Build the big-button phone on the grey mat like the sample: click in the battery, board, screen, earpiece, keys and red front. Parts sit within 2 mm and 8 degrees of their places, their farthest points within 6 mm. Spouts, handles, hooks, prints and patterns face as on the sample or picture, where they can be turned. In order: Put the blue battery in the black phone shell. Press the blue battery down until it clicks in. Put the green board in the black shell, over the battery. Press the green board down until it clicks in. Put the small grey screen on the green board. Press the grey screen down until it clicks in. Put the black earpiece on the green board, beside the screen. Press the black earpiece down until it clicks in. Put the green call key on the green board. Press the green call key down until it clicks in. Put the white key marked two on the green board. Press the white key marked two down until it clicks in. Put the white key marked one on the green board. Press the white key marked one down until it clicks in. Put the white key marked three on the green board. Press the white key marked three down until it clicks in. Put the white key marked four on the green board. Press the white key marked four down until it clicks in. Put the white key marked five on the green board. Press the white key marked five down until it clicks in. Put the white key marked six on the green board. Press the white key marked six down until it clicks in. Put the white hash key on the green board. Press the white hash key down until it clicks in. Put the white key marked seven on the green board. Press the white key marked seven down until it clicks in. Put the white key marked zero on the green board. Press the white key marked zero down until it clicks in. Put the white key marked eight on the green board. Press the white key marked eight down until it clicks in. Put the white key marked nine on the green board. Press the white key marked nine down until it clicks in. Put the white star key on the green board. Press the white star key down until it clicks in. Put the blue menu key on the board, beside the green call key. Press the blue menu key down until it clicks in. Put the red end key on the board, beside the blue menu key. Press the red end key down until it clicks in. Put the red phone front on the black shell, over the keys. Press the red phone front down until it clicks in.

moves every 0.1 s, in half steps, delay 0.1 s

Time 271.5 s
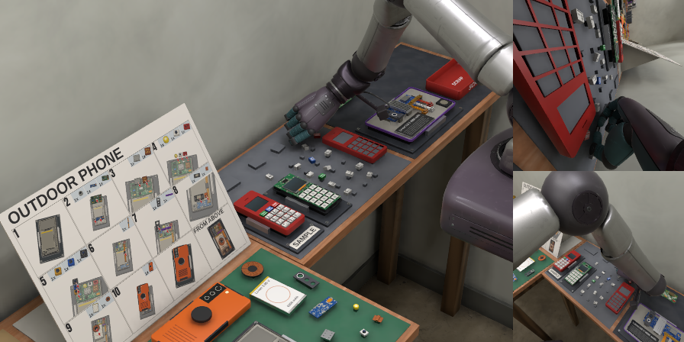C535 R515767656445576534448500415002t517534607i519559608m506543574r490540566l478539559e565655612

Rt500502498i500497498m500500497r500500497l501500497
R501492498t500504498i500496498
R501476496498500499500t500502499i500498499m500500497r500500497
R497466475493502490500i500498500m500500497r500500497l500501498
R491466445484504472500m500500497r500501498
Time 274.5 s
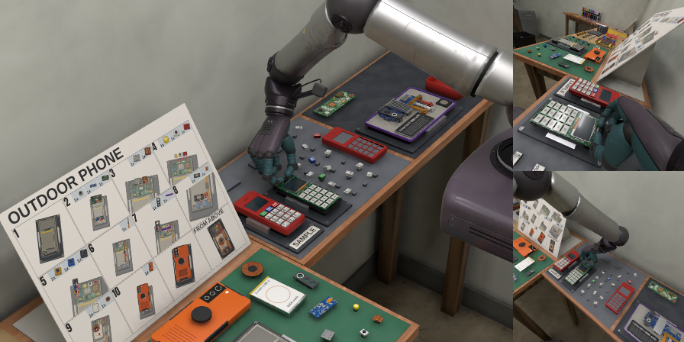C535 R508761605527594478435501424002t518533607i518558608m506543568r490541561l479540555e539653583

hold
Rt500502499i500498499
Rt500501500i500499500
Rt500499500i500501500
Rt500496500i500504500
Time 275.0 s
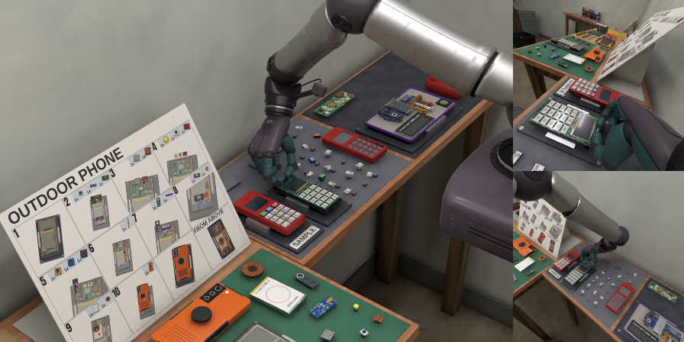C535 R508761605527594478435501424002t518533607i519558608m506543568r490541561l479540555e539653583

hold
Rt500499500i499503500m500500502r500500502l500500501
Rm500500504l500499502
Rm500500505l500499503
Rm500500502r500500502
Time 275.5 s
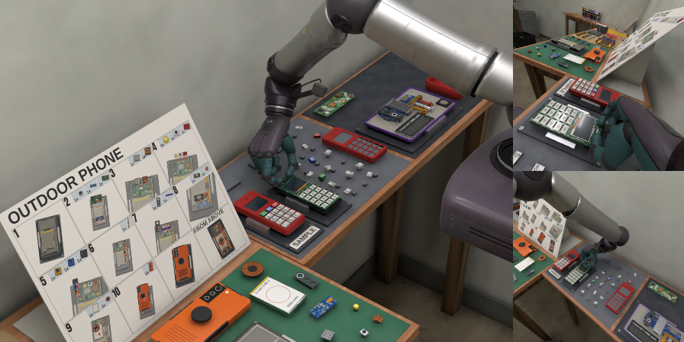C535 R508761605527594478435501424006t518531607i518562608m506543571r490540563l479540557e539653583

Rm500500502l500500502
Rm500500502r500500502
Rr500500502
hold
R500494500
R502488501500500503500
R507488508512500514500
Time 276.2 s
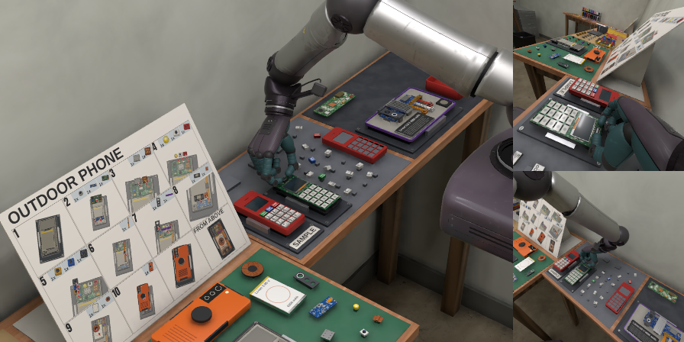C535 R508761605527594478435501424006t518531607i518562608m506543574r490540566l478539559e539653583

R515494514525500529500
R518498519532500540500e530434498
R518500519534498541500
R513506515525498529500
R507514508513500515500
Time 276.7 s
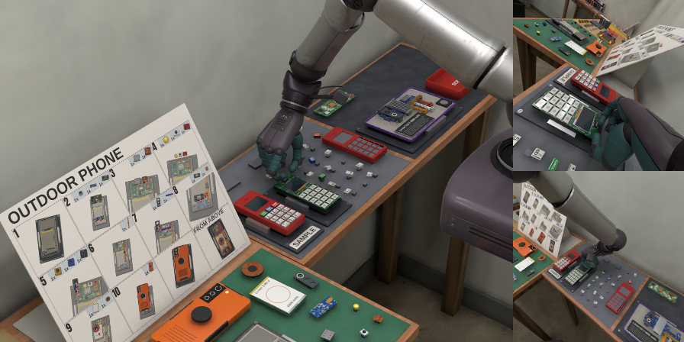C535 R510760609502600498435500424006t518531607i518562608m506543574r490540566l478539559e544641583

R503520502
R504522501
Ri500502502
R505518504i499502503
Ri499503504
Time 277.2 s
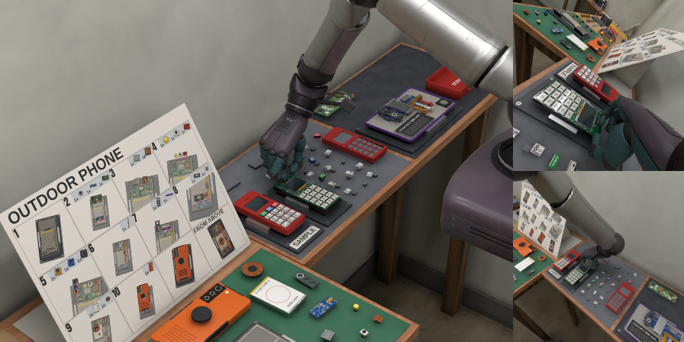C535 R510762610499600499435499424006t518532607i519561605m506543574r490540566l478539559e545641584

Ri499503505
Rt499500500
R506514502t500501500i499504504
R508498503t500503499i499501503m500500499r500500499
R515482504t500504498i499500502m500500497r500500497l501500497
R546476513501498498500i500499501
R578476520501496498500t500498501i500500501m500500501r500500501l500500501
